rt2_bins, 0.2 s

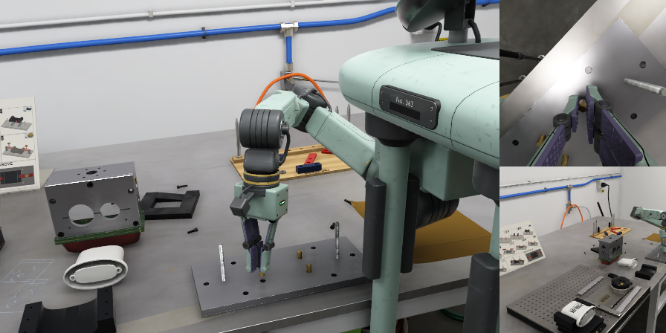R 218 328 63, -10 10 -99, 71 70 0, 9. Base. Camera -477 496 516, 91 -21 -35, -25 -97 -6

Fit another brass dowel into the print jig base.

0 128 128 126 128 128 128 255 128 128 128
